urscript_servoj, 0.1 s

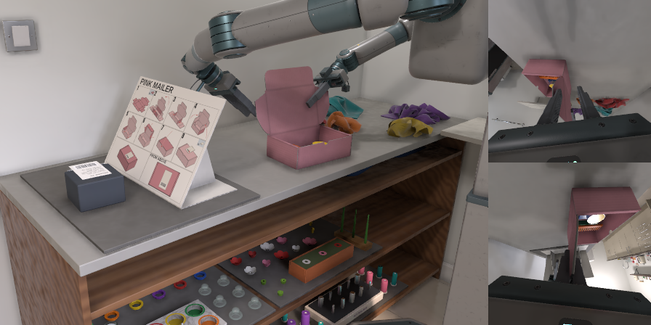R joints 70 61 -103 97 -29 35 -80, 568 -214 997, 13 85 -52, -93 29 25, 2. L joints 75 17 -97 52 -46 74 -80, 658 10 993, -38 -62 -69, 92 -29 -24, 39. Torso joints 873. Base. Camera -246 1227 1381, 57 -74 -35, -79 -61 2
servoj([1.2232, 1.0663, -1.7971, 1.6932, -0.5091, 0.6109, -1.3974]) # right
rq_move(250) # right
servoj([1.3112, 0.3001, -1.6867, 0.9107, -0.8061, 1.2960, -1.3923]) # left
rq_move(178) # left
set_torso([0.873])
set_base([0.000, 0.000, 0.0000])

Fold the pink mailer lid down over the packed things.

servoj([1.2290, 1.0672, -1.8047, 1.6934, -0.5020, 0.6077, -1.3995]) # right
rq_move(255) # right
servoj([1.3303, 0.3342, -1.7212, 1.0231, -0.7926, 1.2327, -1.3458]) # left
rq_move(132) # left
set_torso([0.872])
